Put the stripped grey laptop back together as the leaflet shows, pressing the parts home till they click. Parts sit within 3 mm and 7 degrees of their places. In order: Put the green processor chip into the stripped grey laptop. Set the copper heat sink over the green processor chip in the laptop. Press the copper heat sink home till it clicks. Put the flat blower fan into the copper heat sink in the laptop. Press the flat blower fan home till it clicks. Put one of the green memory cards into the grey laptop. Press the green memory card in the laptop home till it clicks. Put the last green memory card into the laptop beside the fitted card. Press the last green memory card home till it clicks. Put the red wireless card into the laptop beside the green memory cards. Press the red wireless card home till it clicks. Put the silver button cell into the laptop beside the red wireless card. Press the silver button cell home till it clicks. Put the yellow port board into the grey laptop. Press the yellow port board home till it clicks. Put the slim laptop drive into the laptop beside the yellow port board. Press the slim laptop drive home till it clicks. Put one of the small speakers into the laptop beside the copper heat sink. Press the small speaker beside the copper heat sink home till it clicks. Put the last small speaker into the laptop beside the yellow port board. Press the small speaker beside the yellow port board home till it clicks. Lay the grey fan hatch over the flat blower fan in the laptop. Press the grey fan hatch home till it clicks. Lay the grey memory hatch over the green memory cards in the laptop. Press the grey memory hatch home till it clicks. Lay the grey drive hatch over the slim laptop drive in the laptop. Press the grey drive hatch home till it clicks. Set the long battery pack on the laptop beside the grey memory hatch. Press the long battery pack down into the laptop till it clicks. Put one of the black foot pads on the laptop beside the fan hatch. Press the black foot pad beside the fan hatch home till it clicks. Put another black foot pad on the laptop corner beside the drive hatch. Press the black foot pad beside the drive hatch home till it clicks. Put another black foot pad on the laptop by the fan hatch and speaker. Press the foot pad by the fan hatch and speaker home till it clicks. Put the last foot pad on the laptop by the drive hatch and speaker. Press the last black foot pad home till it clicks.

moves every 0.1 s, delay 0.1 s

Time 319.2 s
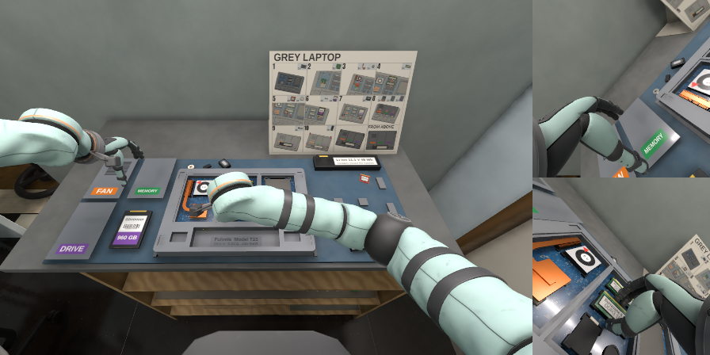C550 R482621333500599510500490599028t513518605i520559606m505559605e555595292 L417604342500600500499500400077t513505605i520416605m505416605e376530264 E500543

R501496499498500500500t500498500i500503500m500503500
R501492499496500500500t500497500i500503500m500503500
R501489500494500500500t500498500i500503500
R501488500493500500500
R501492499
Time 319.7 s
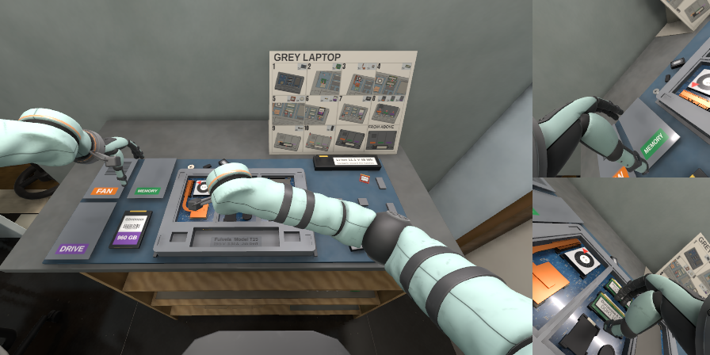C550 R482618333500600502500498600035t512515605i520563606m505563605e553593293 L417604342500600500499500400077t513505605i520416605m505416605e376530264 E500543

hold
hold
R501499505504500500500
R502499510508500500500
R503499512509500500500e506493505
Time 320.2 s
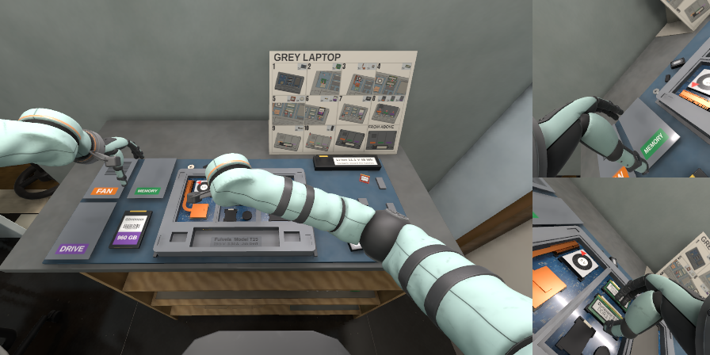C550 R482617334500600502500498600035t512515605i520563606m505563605e553593293 L417604342500600500499500400077t513505605i520416605m505416605e376530264 E500543

R503499511508500500500
R502501506505500500500
R501504501
R501508499
R501511499
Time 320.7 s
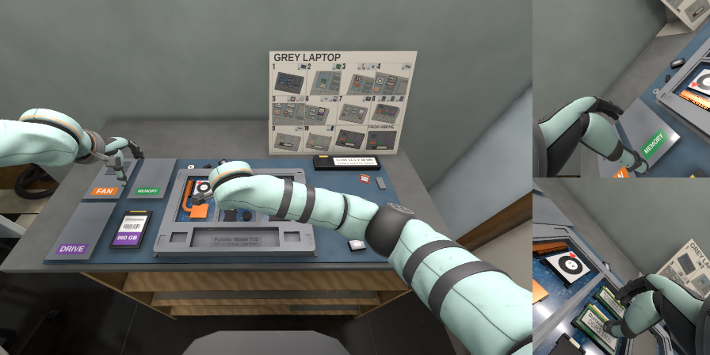C550 R483619339500599514500486599035t512515605i520563606m505563605e555591294 L417604342500600500499500400077t513505605i520416605m505416605e376530264 E500543

R501513499
R501516500
R502516502t501497501
R502514503501500500500
R502507503t502495502
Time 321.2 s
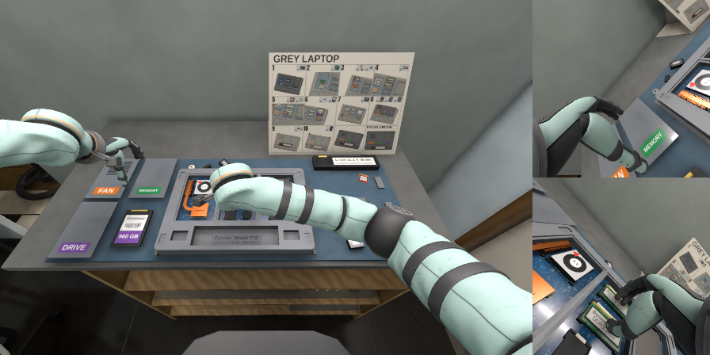C550 R482620340499599513500487599031t511519603i520563606m505563605e555592296 L417604344500600500499500400077t513505605i520416605m505416605e376530267 E500543

R502499503t503494502
R502489502e500495503
R501481499t502496501
R501484497t500501500
Rt499502500
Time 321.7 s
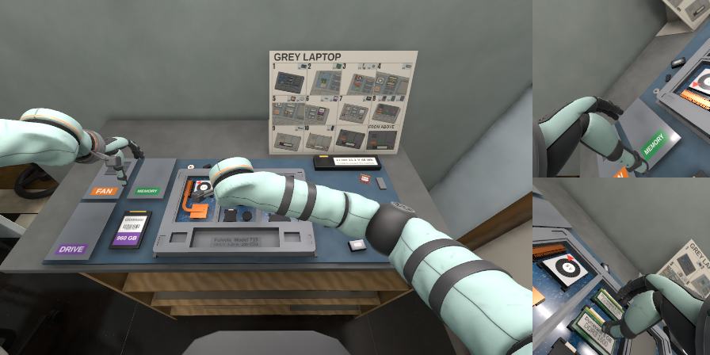C550 R483616339499599513500487599038t514513605i520563606m505563605e556590294 L417604342500600499499499400077t513505605i520416605m505416605e376530263 E500543

R501497498
R501498499
hold
hold
R504495499500499500500
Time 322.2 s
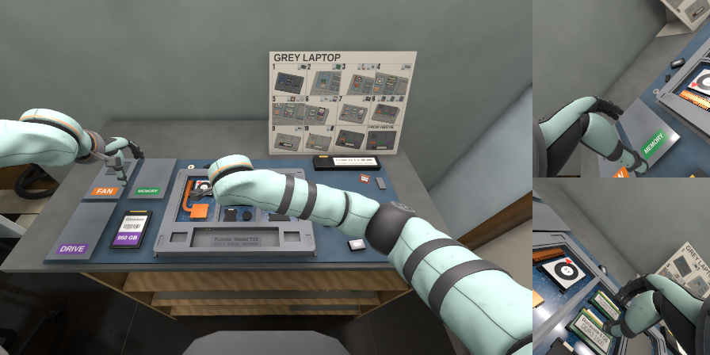C550 R483615339500599514500486599036t513515605i520563606m505563605e555590295 L417604342500600500499500400077t513505605i520416605m505416605e376530264 E500543

R508492500500497500500
R518491502499494500500
R528492504499490500500
R538494506498486500500
R545495507498483500500
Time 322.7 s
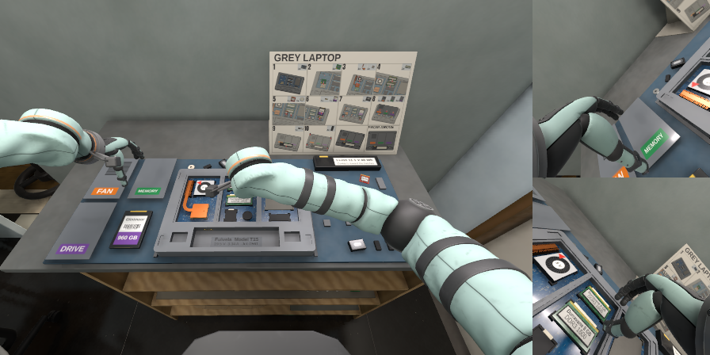C550 R490612341499599513490487599036t513515605i520563606m505563605e565589296 L417604342500600500498500400077t513505605i520416605m505416605e376530264 E500543

R548497508498482499500
R549499508498482499500
R548500508498482499500
R548501508498482499500
R548502508498482499500
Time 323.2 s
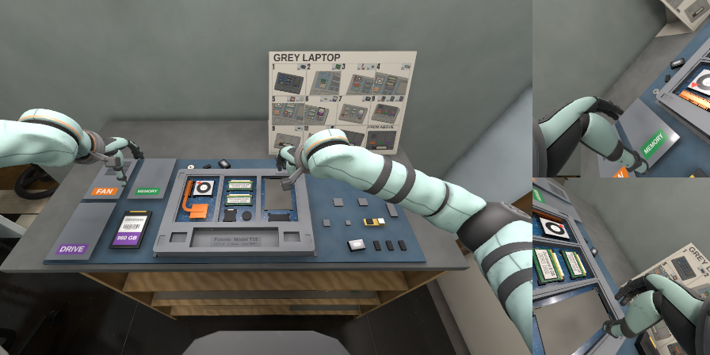C550 R516611345496600508457491590036t513515605i520563606m505563605e594583290 L417604342500600500498500400077t513505605i520416605m505416605e375530264 E500543

R548502509498482499500
R548503509498482499500
R548504508498482498500
R548505508499482498500
R548506508499482498500
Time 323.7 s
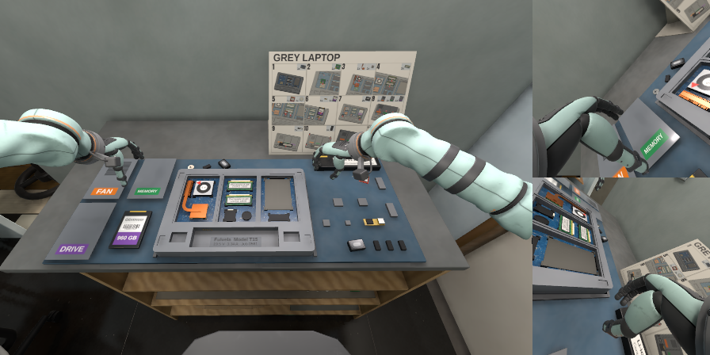C550 R542614350496600503429495570036t513515605i520563606m505563605e611575280 L417604342500600500498500400077t513505605i520416605m505416605e375530264 E500543

R547508508499482498500
R545509508499482498500
R538510506499485498500
R529510504499488498500
R519509502500492498500
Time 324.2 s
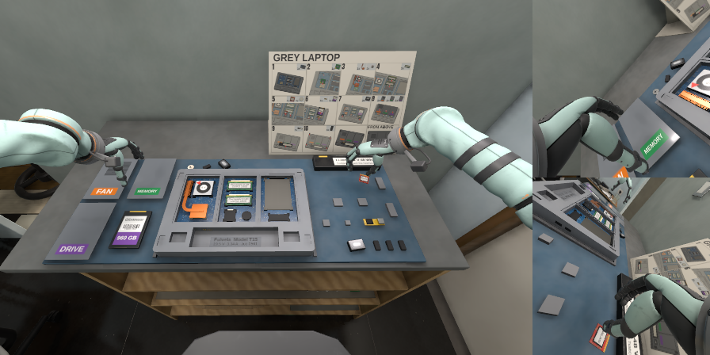C550 R567619355498600500410498544036t513515605i520563606m505563605e613574278 L416604342500600500499500400077t513505605i520416605m505416605e375530264 E500543

R509507500500496499500
R503504499
R500502499
hold
hold
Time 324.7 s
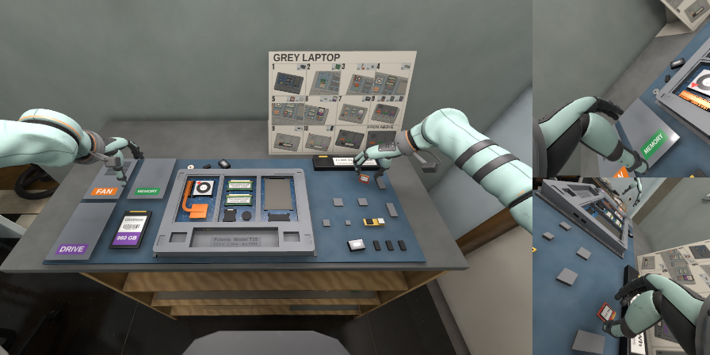C550 R573623356500600500407500537036t513515605i520563606m505563605e612576279 L417604342500600500499500400077t513505605i520416605m505416605e375530264 E500543

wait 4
R499499499
hold
hold
R500498499
hold
R500501499501500500500
R500505498
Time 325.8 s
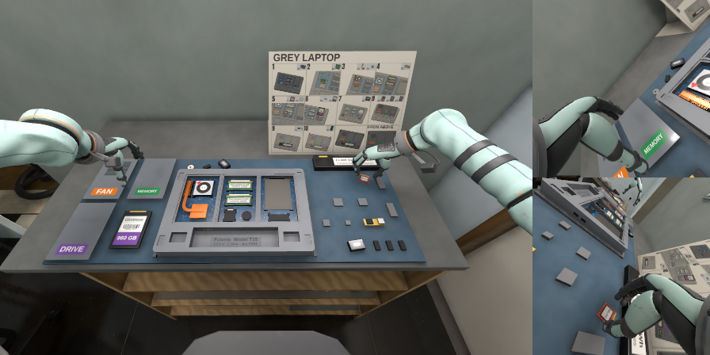C550 R572623356500600500407500537036t513515605i520563606m505563605e612576279 L417604342500600500499500400077t513505605i520416605m505416605e375530264 E500543

R500506498
R500507499
R500505499
R500502498
hold
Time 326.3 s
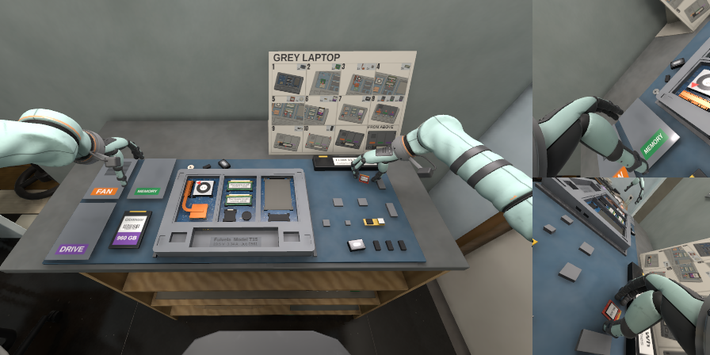C550 R573627356500600500407500537036t513515605i520563606m505563605e611578279 L417604342500600500499500400077t513505605i520416605m505416605e375530264 E500543

R500500499
hold
Rt500501499
Rt500504499i500496499m500498500
Rt500506500i500494500m500495501
R500499499t500504500m500495500
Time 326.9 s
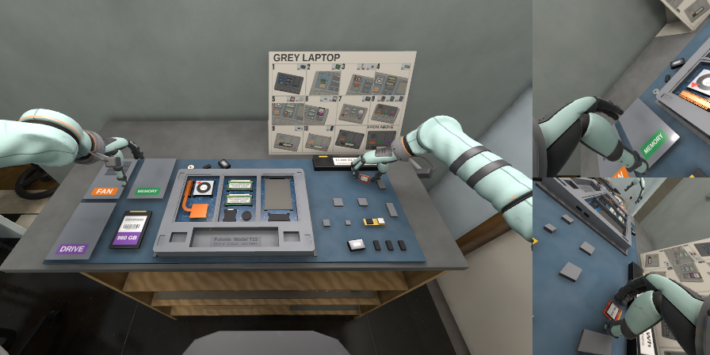C550 R573627356500600500407500537033t513516604i520562605m505562605e611578279 L417604343500600500499500400077t513505605i520416605m505416605e375530264 E500543

Rt500504500i500495500m500495500
Rt500504500i500494500m500494500
Rt500504500i500494500m500495500
Rt500505500i500494500m500495500
Rt500501499i499498499m500499499
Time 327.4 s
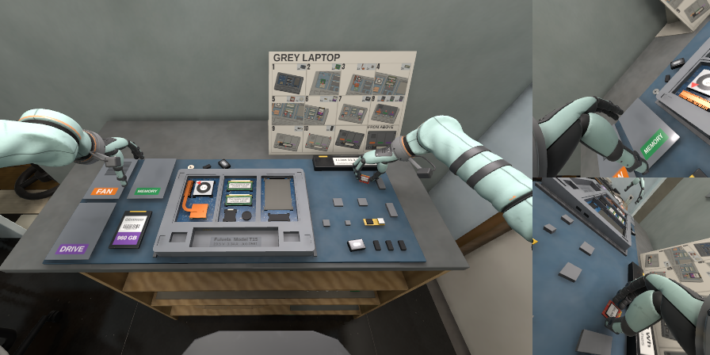C550 R572627356500600500407500537022t513521605i520555606m505555606e611578279 L417604342500600500499500400077t513505605i520416605m505416605e375530264 E500543

Rt500505499i499496499m500498499
Rt500507498m500497498
Rm500497499
R501497499t501507499i499495499m500496499
R501495499
R500491499t501505499
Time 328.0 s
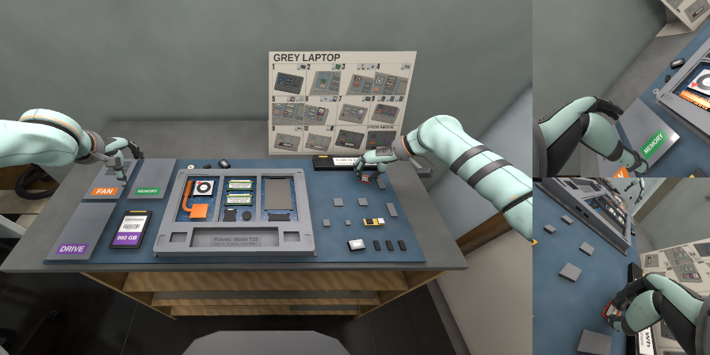C550 R573626356500600500407500537015t513525604i519551605m506553605e611578279 L417604342500600500499500400077t513505605i520416605m505416605e375530264 E500543

R499488499t500506499i500498499
R500488498m499496499
R500489498
R500492499
hold
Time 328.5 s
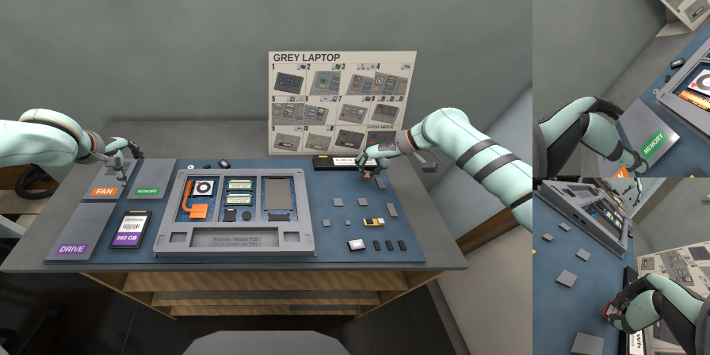C550 R572622356500600500407500537013t513526604i519548604m505554606e612575279 L417604342500600500499500400077t513505605i520416605m505416605e375530264 E500543

hold
hold
R497495498500499500500
R493491496
R484489493500498500500
R473488489500497500500
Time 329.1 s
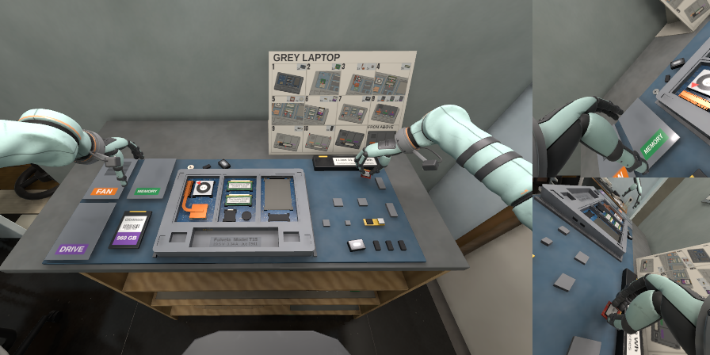C550 R571620355500600500407500536013t513526604i519548604m505554606e612574279 L417604342499600500499500400077t513505605i520416605m505416605e375530264 E500543

R462488485499496501500
R454489483499495501500
R450491482499495501500
R449492481498495501500
R450493480498494501500
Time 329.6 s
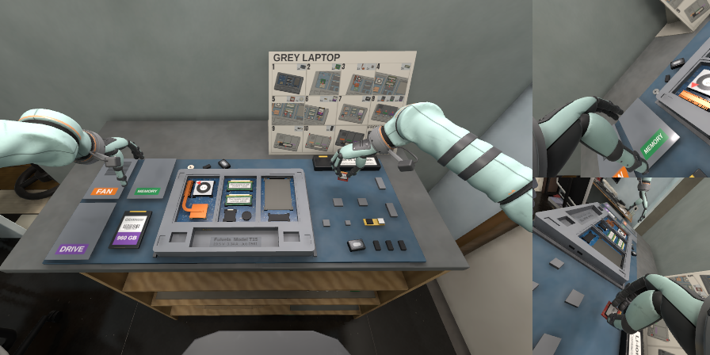C550 R549614348499600499404500529013t513526604i519548604m505554606e610574281 L417604342499600500499500400077t513505605i520416605m505416605e375530264 E500543

R450493481499494502500
R450495481499495502500
R450496481499495501500
R450496481499494501500
R450497481499494501500
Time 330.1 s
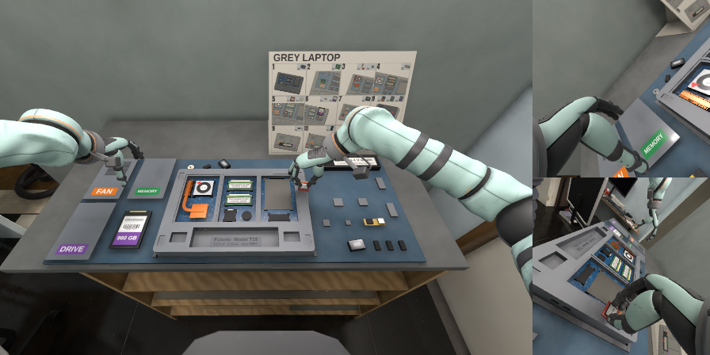C550 R521612337498600496402499519012t513526604i519548604m505554606e600576289 L417604342499600500499500400077t513505605i520416605m505416605e375530264 E500543

R450498481499495501500
R450499481499495501500
R450500481499494501500
R452502481499494501500
R460504484499496501500
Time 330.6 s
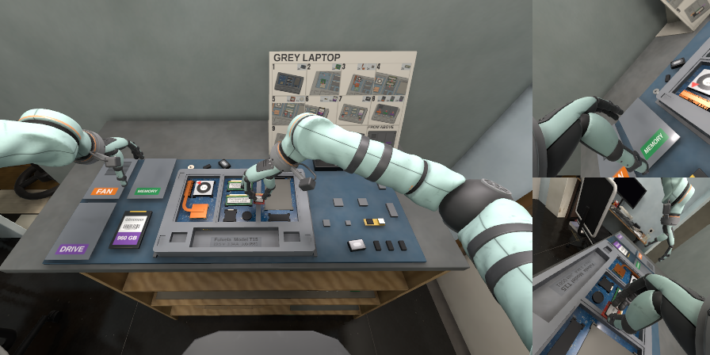C550 R492612327498600494400499508012t513526604i519548604m505554606e581577298 L417604342500600500499500400077t513505605i520416605m505416605e376530264 E500543

R469505487499497501500
R481506491500498501500
R491506496
R497504498
R501502499
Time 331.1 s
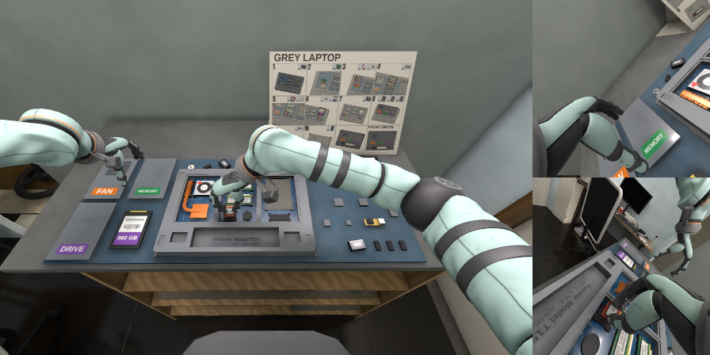C550 R477616321498600492400498502012t513526604i519548604m505554606e569580300 L417604342500600500499500400077t513505605i520416605m505416605e376530264 E500543

hold
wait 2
R501499499
hold
R502499499
hold
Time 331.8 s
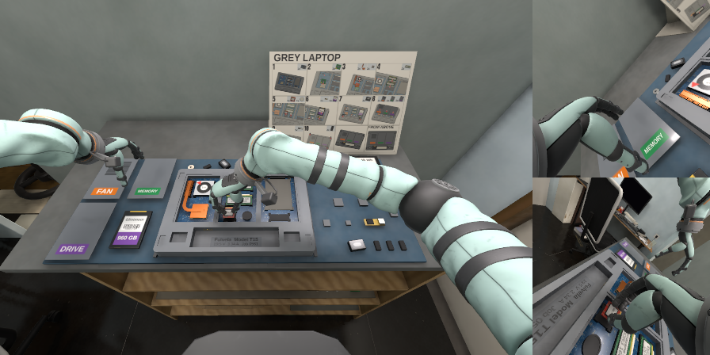C550 R477617321498600493400498503012t513526604i519548604m505554606e569581300 L417604342500600500499500400077t513505605i520416605m505416605e376530264 E500543

hold
hold
R501501499500499501500
R501503499501498501500
R501504499501499501500
R501504499
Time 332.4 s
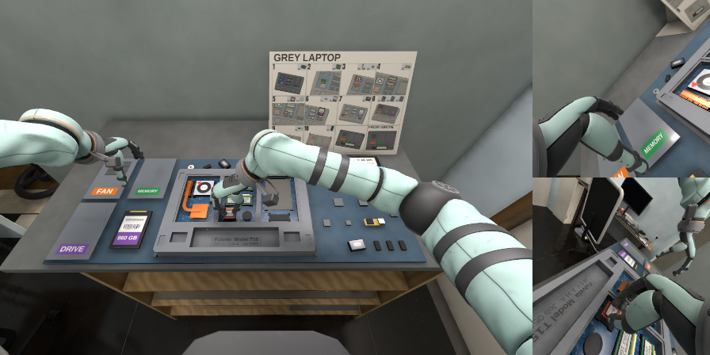C550 R477618321497600493400497501012t513526604i519548604m505554606e569582299 L417604342500600500499500400077t513505605i520416605m505416605e376530264 E500543

R501503498
R501502498
R501500499
hold
hold
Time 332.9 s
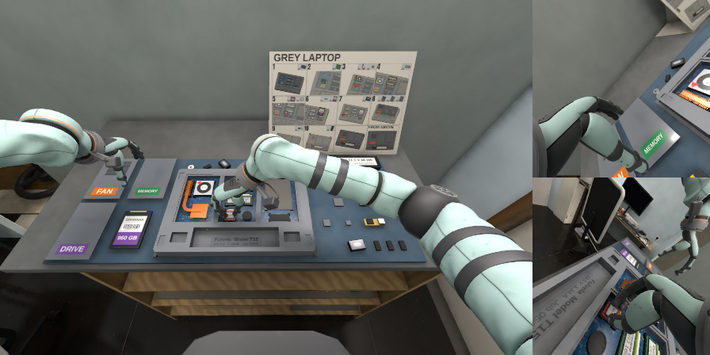C550 R477620321496600493400496501012t513526604i519548604m505554606e569583298 L417604342500600500499500400077t513505605i520416605m505416605e376530264 E500543

hold
Rm500496498
R501499499t500502499i500502500m500498498
Rt500498500i501506501m500501499
Rt500495500i501509501m500504500
R501497499502500499500t500495501
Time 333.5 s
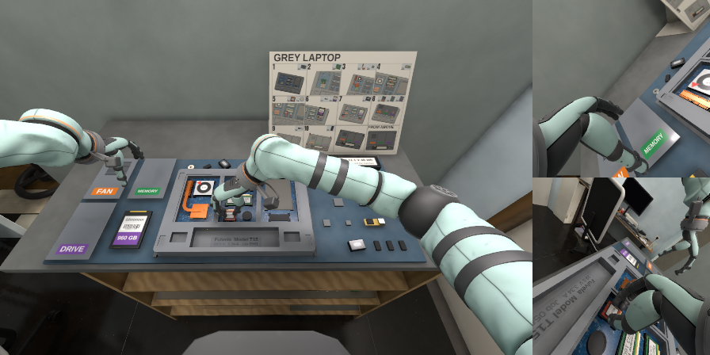C550 R477620321496600493400496501015t513526604i520552605m505554605e569583298 L417604342500600500499500400077t513505605i520416605m505416605e376530264 E500543

R501494498503500498500
R501492498504500498500
R501492498504500498500
R501494499503500499500
hold
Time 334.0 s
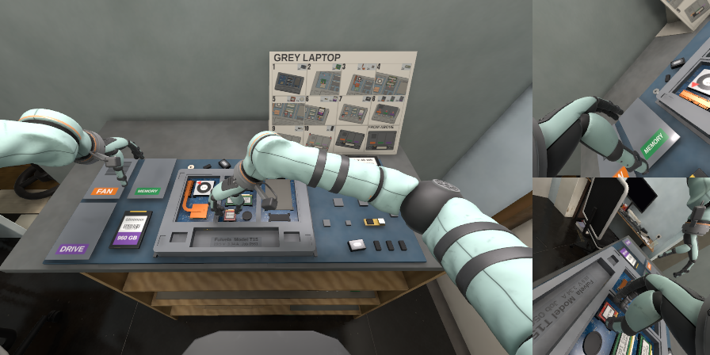C550 R477618321500600500400500501024t513521605i520558605m505558605e570580300 L417604342500600500499500400077t513505605i520416605m505416605e376530264 E500543

hold
hold
R494500499500500517500
R489501500500500531500
R495501501501501523500
R500503501
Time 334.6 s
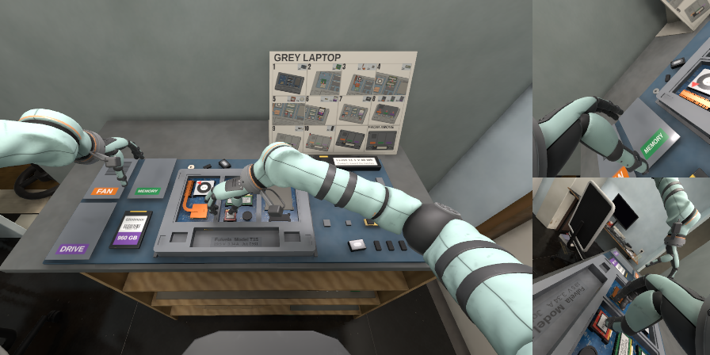C550 R474618322473596500404473501024t513521605i520558605m505558605e573590294 L417604342500600500499500400077t513505605i520416605m505416605e376530264 E500543

R500507499
R500510499
R500514499t500499500
R498517499
R497516500t500496501
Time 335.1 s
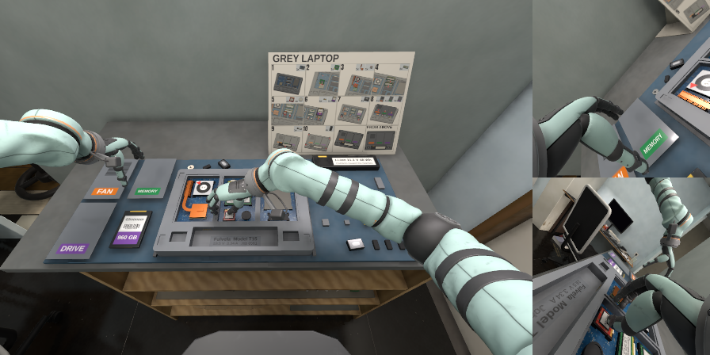C550 R473620323470595501405470501021t512525603i520558605m505558605e573594292 L416604343499600500499500400077t513505605i520416605m505416605e375530265 E500543

R496513500t501494502
R495506500t500492503
R495497499t500491503
R496485498t500491503
R498476498
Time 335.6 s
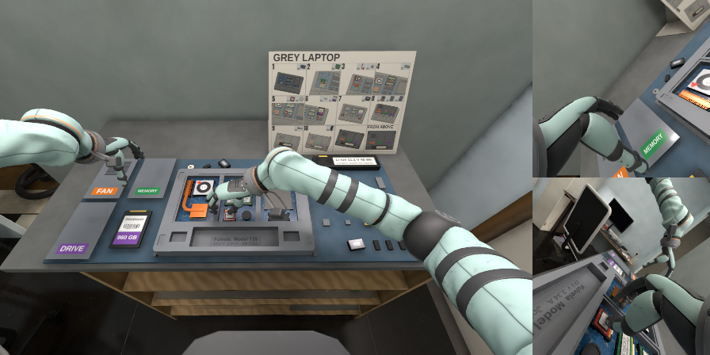C550 R473619322471596500404471501025t513520605i520558605m505558605e573593292 L417604343500600499499499400077t513505605i520416605m505416605e376530265 E500543

R501480497t499500500
Rt500503499
Rt500504499
hold
R500499500
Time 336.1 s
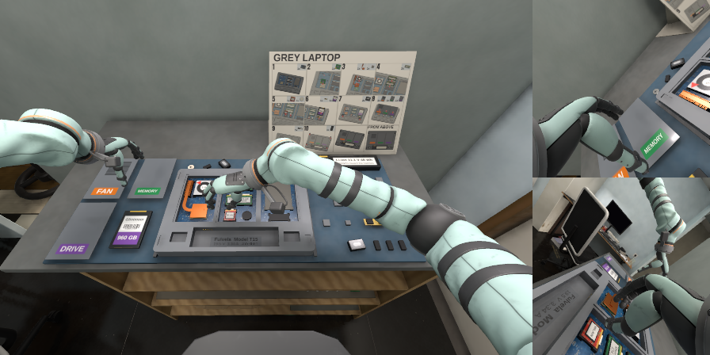C550 R473613322470595501405470501025t513520605i520558605m505558605e574590294 L417604342500600500499500400077t513505605i520416605m505416605e375530264 E500543

Rt499498500i499505501m500497498
Rt499488501i497515502m499486488
Rt500477501i495525501m499480474
Rt500473499i494525498m500484465
Rt501480497i495517496m501493473
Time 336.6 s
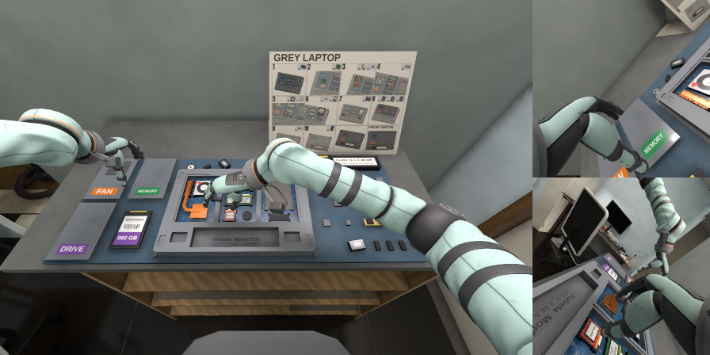C550 R473613322470595500405470501047t512500606i516582606m504538580e574590294 L417604342500600500499500400077t513505605i520416605m505416605e376530264 E500543

Ri498508497m501499484
Ri499503499m501498494
Rm500499496
hold
Rm500501498
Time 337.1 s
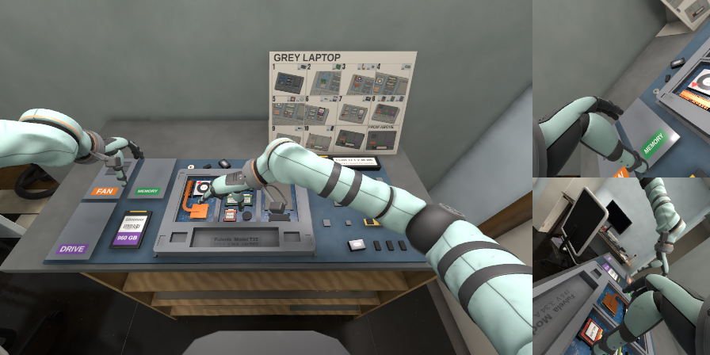C550 R473613322470595500405470501060t513490603i513588604m505536563e574590294 L417604342500600500499500400077t513505605i520416605m505416605e376530264 E500543

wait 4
Lt500501500i498499500m499510499
Lt500503499i496497499m498528491
Lt500504499i494496499m499542472
Lt500504499i495496499m501536462
Lt500503499m501519467
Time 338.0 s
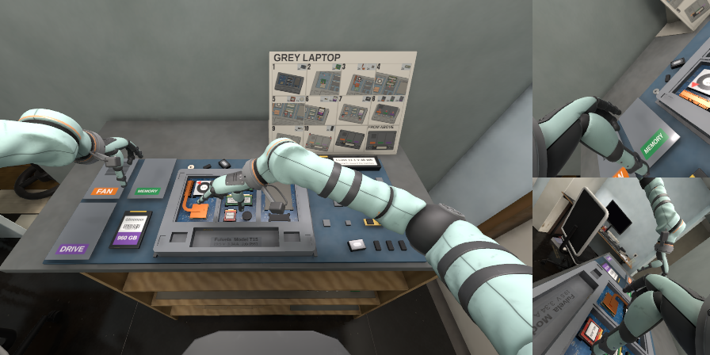C550 R473613322470595500405470501060t513490603i513589604m505537562e574590294 L417604342500600500499500400064t512508604i515412604m504452588e376530264 E500543

hold
hold
hold
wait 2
R504495499500501500500t500506502i500498501 L503499501500502500500t500493502i499502501
R508491498500503500500t500510499i500493501e506500499 L505500503500505500500t500490499i499508500
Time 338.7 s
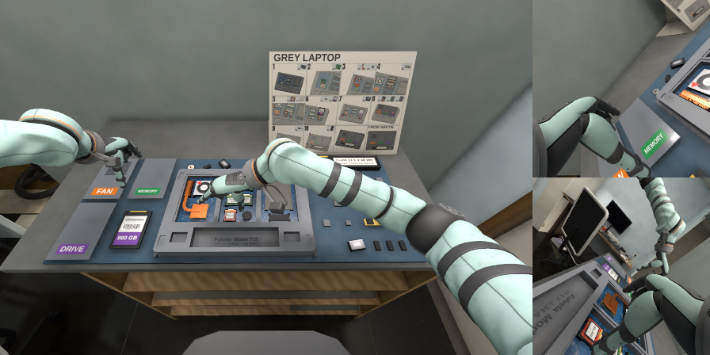C550 R473613322470595500405470501060t513490603i513589604m505537562e574590294 L417604342500600500499500400060t512510603i513412604m505463563e376530264 E500543

R518490498500508499500t500514493i500489496e516499497 L508502506500508500500t500486494i499512495
R530491498500513497500t499513488i499488492e527497494 L512504509500512500500t500488488i500512490
R542493497499519496500t500510488i500488487e536497488 L516506513501517500500t501490488i501511487
R551496496498523495500t500511492i500490490e542498482 L519509516500521500500t501490492i501509491
R557498496498526495500t501511496i501490494 L521513519500524500500t501489496i501510496
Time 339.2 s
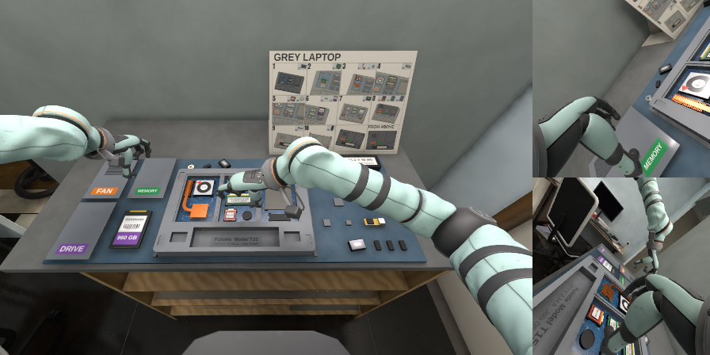C550 R486609321474596506406474521035t513507594i513572597m505537562e586589290 L422606347500600500478500402034t513493595i513429596m505463563e378531269 E500543

R561500497498529495500t501508499i501494499 L522515521500525500500t500499500i500499501m500500499
R562502497497529495500t500502499i500497499 L522515522501525500500t500495499i500504499m500500498
R562503497496529495500t500499500i500498500 L522516521501526500500t500497499i500504499m501500500
R562503497495530495500t500501500i500496500 L521517519501525500500t500497499
R562503498495529495500t500501500i500497500e530487470 L520517517501523500500t500499500m500500501
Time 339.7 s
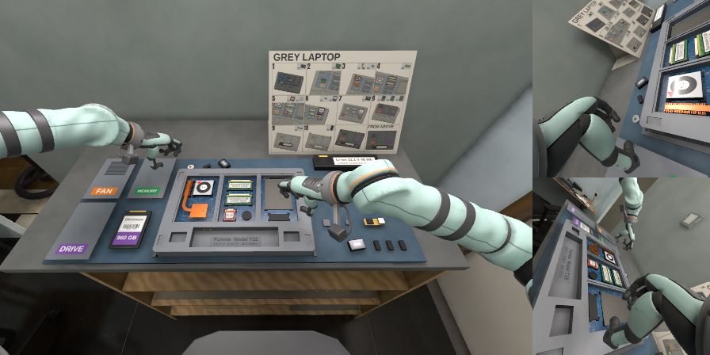C550 R519609320488599511429483568021t514517590i514563591m505537562e610585275 L433615359499600499436499423021t514484591i513437592m505463562e386542283 E500543

R563503498495529495500t500499500 L516516514501519500500t500501500
R563503498494529496500t500502499i500496499m500500499 L512515511501514500500t500499499i500504499m500500498
R558502498495527497500t500499500i500499500m500500501 L507512505501508500500t500500499i500501500m499500500
R552501498495525498500t500503499i500497499m500500499 L503508501t500499500i500499500m500500501
R542500498496520499500t500501500i500502500m500500501 L500505499m500500501
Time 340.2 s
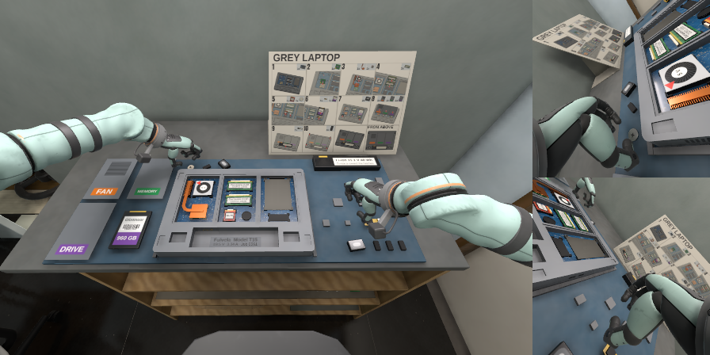C550 R553612319498600505474495596017t514518590i514558591m505537562e625575258 L441625367500600499416499447018t513482590i514441591m505463561e396557292 E500543

R532500498497515499500 L499503499500500500500
R521500499498510499500
R511499500499506499500 L500499499
R505499499
hold
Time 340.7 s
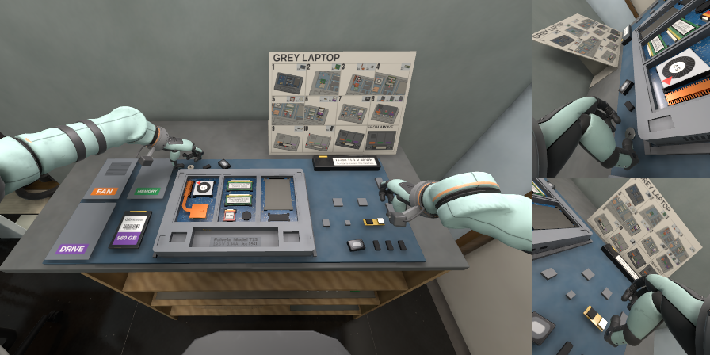C550 R569612319500600500500500600017t514519590i514560591m505537563e630568251 L441627367500600499415500447018t513482591i514439591m505463563e397559292 E500543

hold
hold
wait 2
R498498499
hold
hold
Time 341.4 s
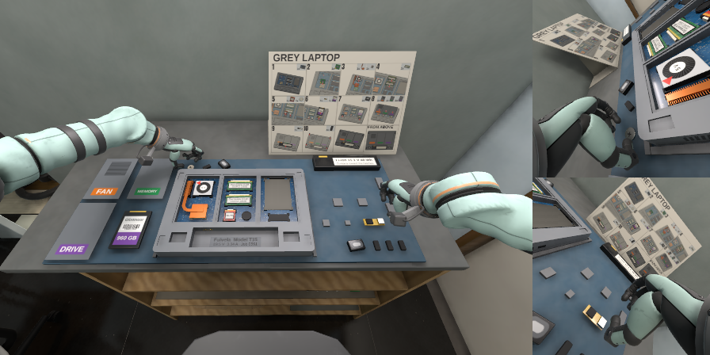C550 R569612319500600500500500600017t514519590i514560591m505537563e630568252 L441627367500600499415499447018t513482591i514439591m505463563e397559292 E500543

R500499499
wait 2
L500501499501501500500
L500504499
L500505499
L500506499
L500504499
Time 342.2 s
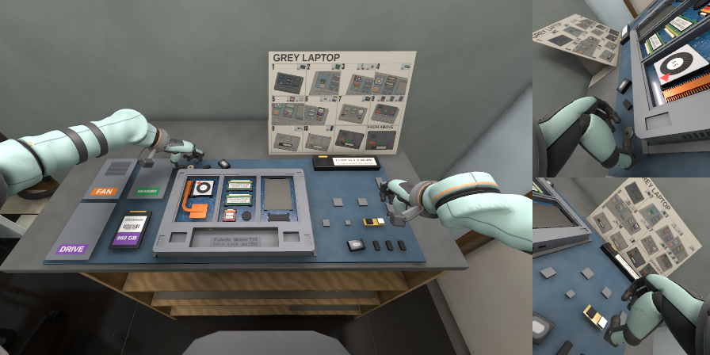C550 R569612319500600500500500600017t514519590i514560591m505537563e630568252 L441629367500600500415500448018t513482591i514439591m505463563e397561292 E500543

L500502499
hold
hold
hold
Lt501495500i501505500
hold
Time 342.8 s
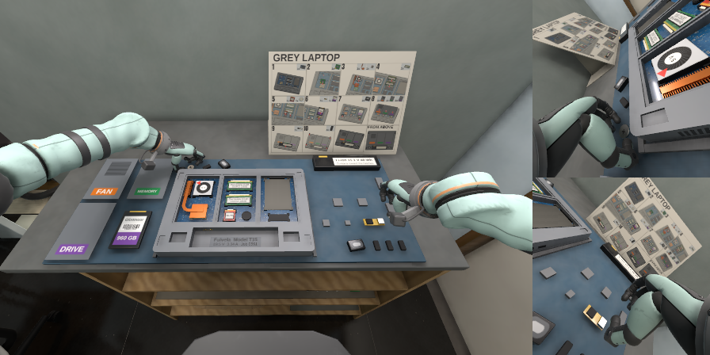C550 R569612319500600500500500600017t514519590i514560591m505537563e630568252 L441631367500600500415500448018t513482591i514439591m505463563e398562292 E500543

hold
Li500505500
Lt500499500
Lt500499500i500505500
Lt500497500i500505500
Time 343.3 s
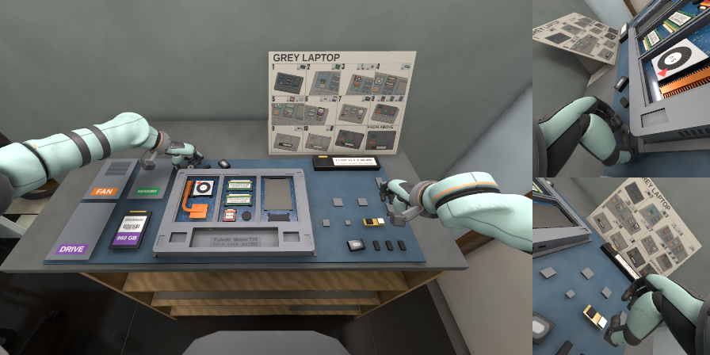C550 R569612319500600500500500600017t514519590i514560591m505537563e630568252 L441631367500600500415500448009t514476591i515447591m505463562e398562292 E500543

Lt500497500
Lt500500499i500501499
Lt501498498i501503498m500500498
L499498498t501497498m500500497
L500494498t501496499i501504499
L501487498t500496499m500500497e499490501
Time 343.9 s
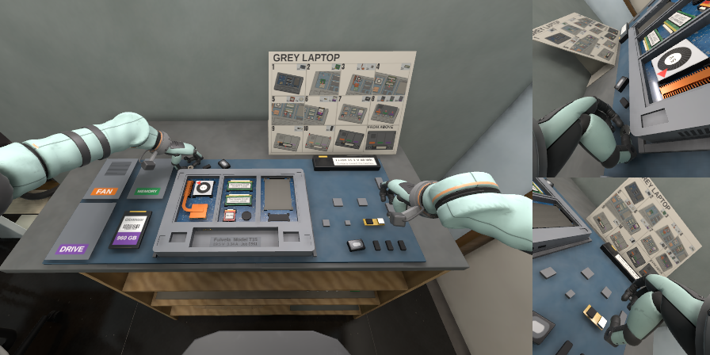C550 R569612319500600500500500600017t514519590i514560591m505537563e630568252 L441631367500600500415500448008t515476590i515448591m505463561e398562292 E500543

L503479496500499500500
L510473488500498500500i500504498m500500497
L520471478500497499500
L529474470500496499500
L534479465500495500500m500500498
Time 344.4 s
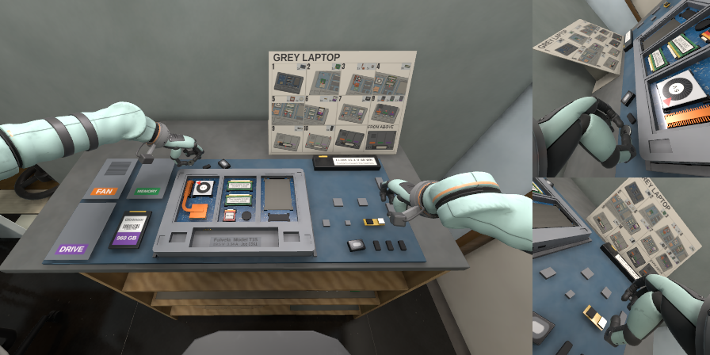C550 R569612319500600500500500600017t514519590i514560591m505537563e630568251 L446620362500600501416501445007t515476591i515449592m505463557e393551290 E500543

L536485463500495499500e503467500
L537490463500495499500e508471503
L538493462500495499500
L538496461499494499500
L537501461499494500500
